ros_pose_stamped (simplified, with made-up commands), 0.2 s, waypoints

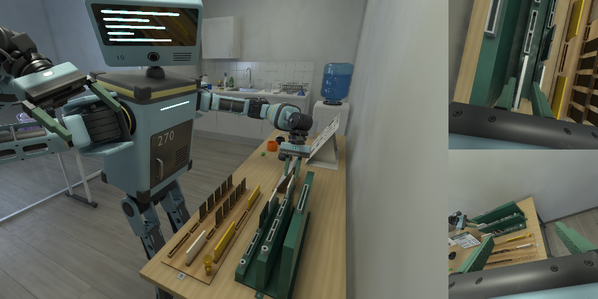R 222 -402 519, 74 18 -64, 1 -97 -26, 110. L 546 135 202, 0 -37 -93, -100 0 0, 28. Base. Camera 660 -675 632, -42 82 -38, 89 45 -1
right_pose: {position: {x: 0.2221, y: -0.4017, z: 0.5188}, orientation: {x: -0.906, y: 0.048, z: -0.404, w: 0.120}}
right_gripper: {position: 0.1100}
left_pose: {position: {x: 0.5464, y: 0.1348, z: 0.2021}, orientation: {x: 0.694, y: -0.695, z: 0.136, w: 0.133}}
left_gripper: {position: 0.0278}
base: {forward: 0.0000, left: 0.0000, turn_left: 0.000}

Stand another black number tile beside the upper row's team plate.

right_pose: {position: {x: 0.2218, y: -0.4018, z: 0.5190}, orientation: {x: -0.906, y: 0.048, z: -0.404, w: 0.120}}
left_pose: {position: {x: 0.5264, y: 0.1278, z: 0.2262}, orientation: {x: 0.694, y: -0.695, z: 0.132, w: 0.133}}
base: {forward: -0.0001, left: 0.0001, turn_left: 0.000}
